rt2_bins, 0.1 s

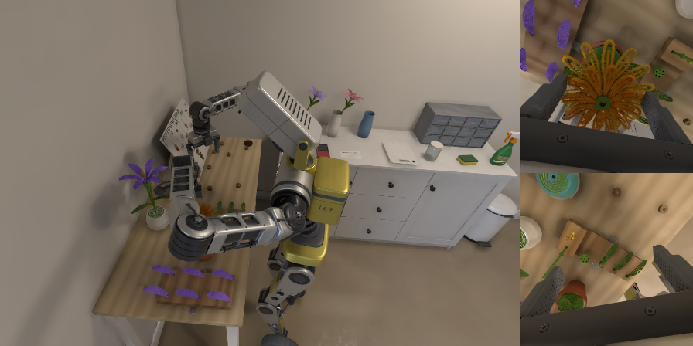R 440 -120 282, 0 0 -100, -58 -81 0, 110. L 378 166 264, 0 0 -100, 39 -92 0, 92. Base. Camera 25 753 1031, 15 -73 -66, -97 -23 4

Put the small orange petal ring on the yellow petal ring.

0 128 128 128 128 128 128 0 128 128 126 128 128 128 42 128 128 128
